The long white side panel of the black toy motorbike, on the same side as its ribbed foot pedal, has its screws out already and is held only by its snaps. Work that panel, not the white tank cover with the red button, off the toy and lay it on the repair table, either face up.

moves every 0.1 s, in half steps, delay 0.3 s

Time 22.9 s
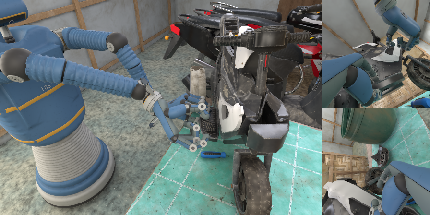C537 R535627383599500489492568427028t529537678i530613680m511570620r482565607e374564403 L540665438584530454473595514018t527449698i537406697m507405698r478406693e434583501

R535496499
R532496500
R526494500
R515494500
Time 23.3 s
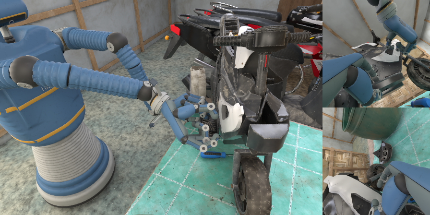C537 R543627382600501493494568427028t529537678i530613680m511570620r482565607e376572406 L540665438584530454473595514018t527449698i537406697m507405698r478406693e434583501

hold
R492496499
hold
R487494501
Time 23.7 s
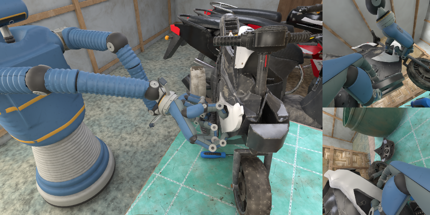C537 R551627382600501493494568427028t529537678i530613680m511570620r482565607e379586414 L540665438584530454474595514018t526449698i537406697m507405698r478406693e434583501

L494494498
Rt500504498i500497499
Rt501505498i501496499
hold
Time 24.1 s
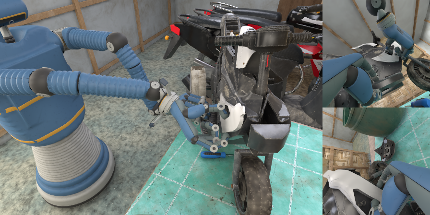C537 R551628382600501493494568427028t529537678i530612680m511570620r482565607e379587415 L540665438584530454473595514018t527449698i537406697m507405698r478406693e433583501

Rt501498500i501494500 L496492500
R486494503t500502499i500495498m500500499r500500499
Rt501513497i502487495m500500496r500500496
Rt502524493i503480491m500499495r500500495 Lt504460484r501502500
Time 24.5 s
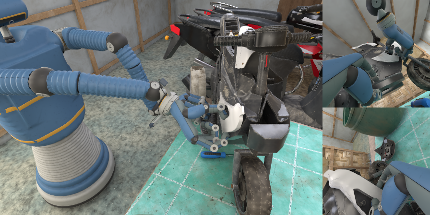C537 R551628382600500493495568427024t529540677i531609679m511570620r482565607e379586415 L540665438584530454473595514018t527449698i537406697m507405698r478406693e433583501

Rt503525492i504478490m500499495r500500495
Rt503526491i504475490m500500495r500500495 L496490498
Rt503525491i504476490m500500495r500500495
Rt503524492i504476491m500500495r500501496 Lr500501500
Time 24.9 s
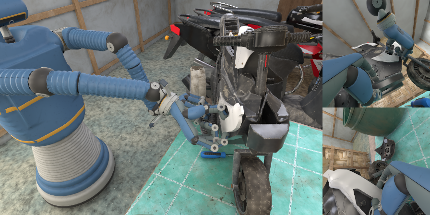C537 R551628382600500494495568427021t529541676i531606678m511569615r482565602e379586414 L540665438584530454473595514018t527449698i537406697m507405698r478406693e434583501

Ri504477491m500500495r500501496
Rt503523492m500500495r500501496
Rm500500495r500501496
Ri504478491m500501496r500501497
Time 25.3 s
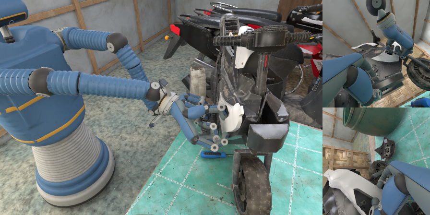C537 R551628382600500493495568427020t529541676i531606678m511569609r482565596e379586415 L540665438584530454473595514018t527449698i537406697m507405698r479406693e433583501

Rt503522492m500502497r500502497
Ri504478492
R480492502 L499490497
R475492503
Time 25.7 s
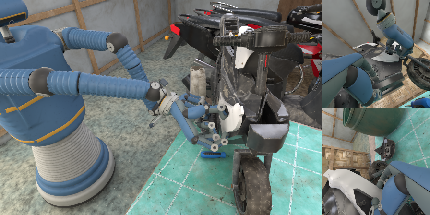C537 R551628382600500493495568427021t529541676i531606678m511570603r482567592e379586415 L540665438584530454473595514018t527449698i537406697m507405698r478406693e433583501

R473494502 L501490498
R471494503t502521492i503479491m500501499r499501500 L503490499
R471494503t502520493 L507490499
R473494502t502519493i503480492 Lt504462486i499514495m501506497r500502499
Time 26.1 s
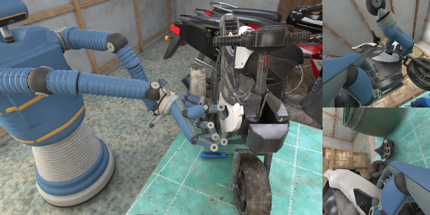C537 R550628382600501493495568427021t529541677i531606679m511571602r482568590e379583413 L540665438584530454473595514018t527449698i537406697m507405698r478406693e433583501

R480496501
R480498501
R480494501 L506490500
R478494500
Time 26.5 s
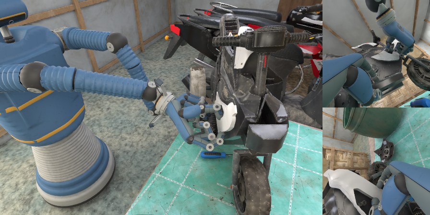C537 R546627382600500493495568427022t529541676i531606678m511572601r481569590e378577409 L540665438583530454473595514018t527449698i537407697m507405698r478406693e433583501

R476496501
R470496500e495488496
R461496501e492480488
R463494500e494486489
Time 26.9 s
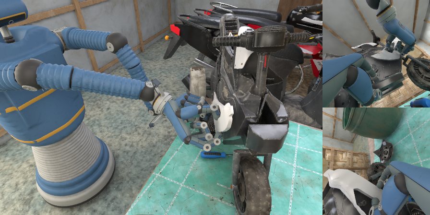C537 R544628383600500493495568427022t529541676i531606678m511572601r481569590e377574407 L540665438583530454473595514018t527449698i537407697m508405698r478406693e433583501

R477494499500500500500
hold
hold
hold
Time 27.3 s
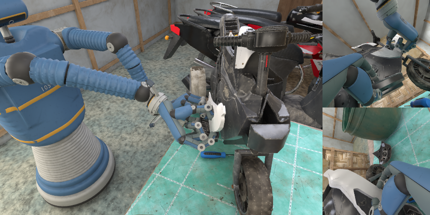C537 R539627383600500493495568427022t529541676i531606678m511572601r481569590e375566404 L540665438583530454473595514018t527449698i537407697m508405698r478406693e434583501

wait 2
R494494500
R491492501
R489490500
R492492499
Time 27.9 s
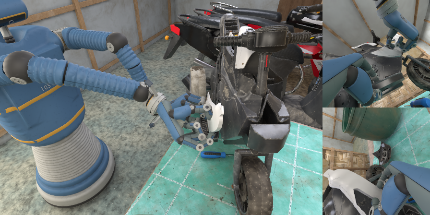C537 R538628383600500494495568427022t529541676i531606678m511572601r481569590e374565404 L540665438583530454473595514018t527449698i537407697m508405698r478406693e434583501

hold
hold
hold
R473494497491490507500
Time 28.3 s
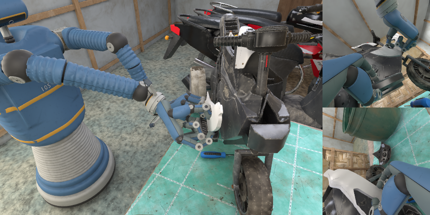C537 R538627383600500494495568427022t529541676i531606678m511572601r481569590e374564404 L540665438583530454473595514018t527449698i537407697m508405698r478406693e434583501

R453494494481480514500
R438494487475474518500 L502490501
R441498486475472518500 L503490499
R444502483473472519500 L509490489501492503500
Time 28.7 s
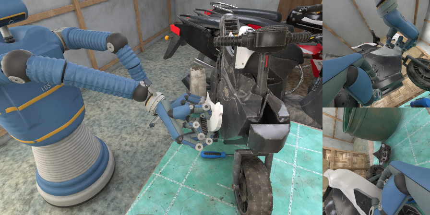C537 R537627383600501495496567426022t529541676i531606678m511572601r481569590e373563403 L540665438583530454473595514018t527449698i537407697m508405698r478406693e433583501

R449504481473472519500 L517490475501484503500
R451508478475472520500 L524492462501478503500
R456512475475472520500 L528492459500476500500
R457512473475474520500 L527492461500476500500
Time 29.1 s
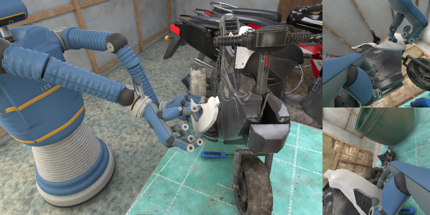C537 R525628382598515513504551414022t529541676i531606678m511572601r481569590e364548392 L541665437584531456473595514018t527449698i537407697m508405698r478406693e433584500

R461512475475474520500 L526490463501478503500
R463514474475474518500 L525490461501484503500
R467518471475472518500 L523490455501490503500
R469522470475474520500 L515490448
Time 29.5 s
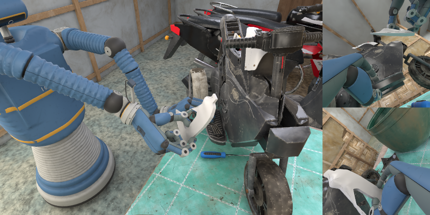C537 R518631379593528526514538409022t529541676i531606678m511572601r481569590e360543388 L546665431589530467472595510018t526449698i537407697m508405698r478406693e431588496

R473522471473474519500 L508490445501500503500
R476522475473474519500 L500490448499504502500
R477522473473474517500 L498490458499504502500t503470490i500510497m500504499
R477526473473474517500 L495490476t501490497i500504499m500501499r500501500
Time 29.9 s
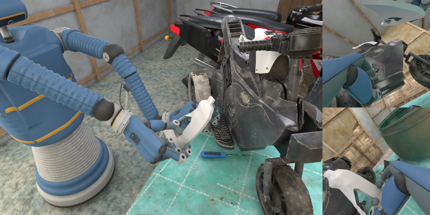C537 R511636374583544536527525407022t529541676i531606678m511572601r481569590e356539384 L550665423592530474471595508018t526449698i537407697m508405698r478406693e428595493

R479528472473474519500 Lt500501500i500499500m500499500r500499500
R482530475473474519500 L494492500t500501500i500498500m500498500r500497500
R487530475473476517500 Lt500501499i500496500m500496500r500495500
R488534478473476517500 Lt500500499i500495500m500495500r500495500
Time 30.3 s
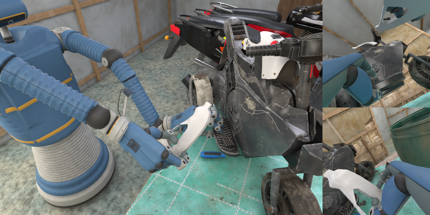C537 R507642369569560540541513410022t529541676i531606678m511572601r481569590e355538383 L551665414591530472471595508019t526451698i537407697m508405698r478406693e426599491

R491536479473476517500 Lt501505499i500489502m500490501r500488500
R493536480473476517500 Lm500491501r500489501
R495538481473476517500 Li500493502m499493502
R496536483473474517500 Lt500501500i500496501
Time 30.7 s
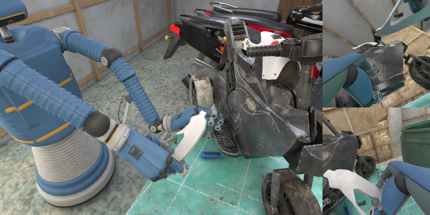C537 R504650364554574540556504417022t529541676i531606678m511572601r481569590e357540384 L551664414591531472470595508028t526456698i537403697m508401697r478402693e426598491

R497538486473474517500 Lt500499500
R497538486472476516500
R498540488472476516500 L492494503t500503500i500495500m500495500r500495500
R499540491472476515500 L475482509502498505500t500512500i500487500m500487500r500487500
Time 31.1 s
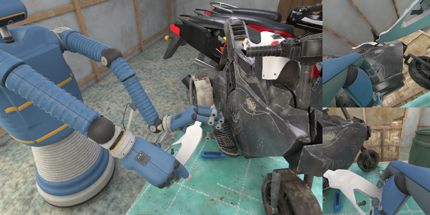C537 R502658361537586535570499429022t529541676i531606678m511572601r481569590e361547386 L551664414591531472470595508043t526461698i537393699m507392700r478391694e426598491

R499540491472474515500 L453466515502496512500t500520500i500480500m500480500r500480500
R500540494472474515500 L433444520503494519500t500524500i500476500m500478500r500476500
R500540494472474515500 L429430525503492523500t500524500i500476500m500476500r500478500
R502542496472476515500 L435416527505490524500r500484500
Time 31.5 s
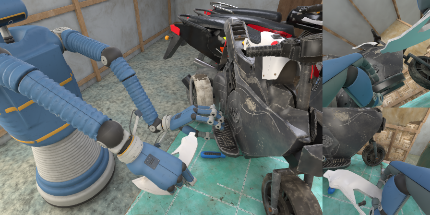C537 R501667357521595524582496443022t529541676i531606678m511572601r481569590e366555389 L549664414591532472469595509052t526464698i537386700m507386700r478385694e426595490

R501544498474476515500 L445410529505490524500
R501556498480482511500 L452406532505490524500
R500566496487490505500 L459404535505490524500t500501500
R497572497494496500500 L466402540503490523500
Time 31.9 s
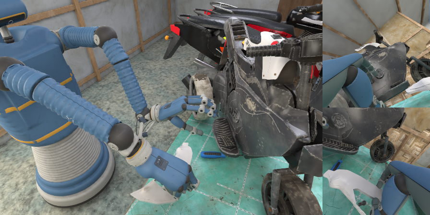C537 R501676355506599510591498459022t529541676i531606678m511572601r481569590e370566392 L536653419587543476458590509111t526493698i537357700m507357700r478357694e424568491

R497564497 L472402547503490523500
R496548498 L476404553503492523500
R496532500 L481404557503492523500
R494514500 L486410566503492523500
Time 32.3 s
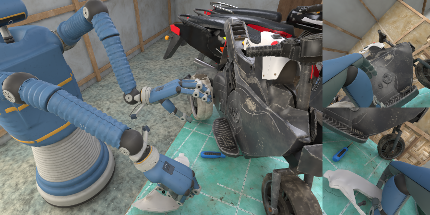C537 R502690353498600501595502469022t529541676i531606678m511572601r481569590e374584393 L527635427580557483443582508115t526496698i537355700m507355700r478354694e416536500

R493502501t502515496i502485495 L490414572505490526500
Rt501505499i501495499 L493424579505490526500
Rt500499500i500501500 L498430584505490524500
Rt500498500i500502500 L503444592505490524500
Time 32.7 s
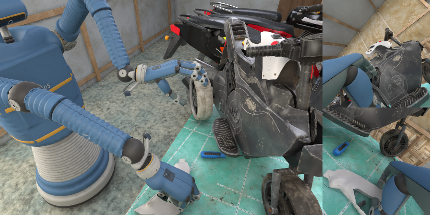C537 R502697353499600500595501468022t529541676i531606678m511572601r481569590e374588393 L524621436573567488433574506115t526496698i537355700m507355700r478354694e411520511

Rt500498499i500503500 L509454594503490525500
Rt499497502i499504500 L513474599504490528500e498478566
Rt497495505i498507504m500498508r501497507 L520492599505488526500e509492556
Rt499499502i498507505m500497512r501496510 L527516591504490521500
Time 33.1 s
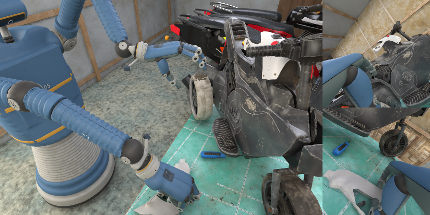C537 R502697353500600500595500468026t529538677i531608678m511572601r481569590e374588393 L523608455559580495420560504115t526496698i537355700m507355700r478354694e402503531

R493496501t500498501m500499513r501496511 L533534578502492516500
R491480501m500500509r500499509 L532550559
R491454501t501501499i499504502m500500506 L529556540
R489418500m500500504r500500503 L523550523
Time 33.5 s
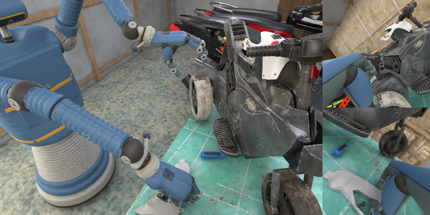C537 R502696353500600500595500468030t528535680i530613681m511570608r482566596e374588393 L526608471546589499411546500115t526496698i537355700m507355700r478354694e403501540

R486392503500500500500t500501500i500499499r500500502 L517540511
R478380506497500497500i500498499 L509520504
R471382507497500492500t500499501
R466390510495500485500 L498496499
